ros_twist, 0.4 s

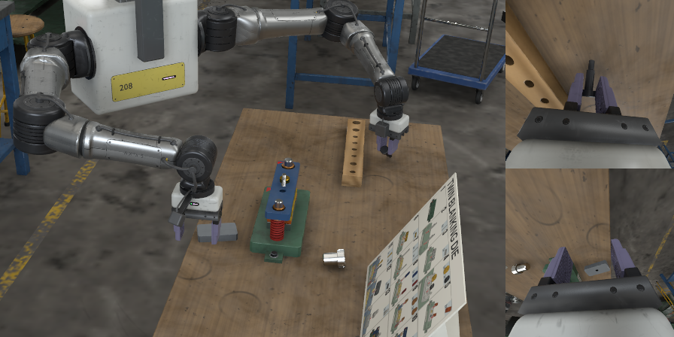R 614 -155 129, 0 0 -100, -66 -75 0, 64. L 406 566 48, -5 12 -99, 95 33 -1, 23. Base. Camera 1745 -788 1003, -72 49 -49, 55 84 3

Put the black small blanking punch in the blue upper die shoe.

right_twist: {linear: {x: 0.000, y: 0.000, z: 0.000}, angular: {x: 0.00, y: 0.00, z: 0.00}}
right_gripper: {position: 0.064}
left_twist: {linear: {x: 0.016, y: 0.002, z: 0.026}, angular: {x: -1.29, y: -0.45, z: 0.02}}
left_gripper: {position: 0.000}
cmd_vel: {linear: {x: 0.000, y: 0.000}, angular: {z: 0.000}}
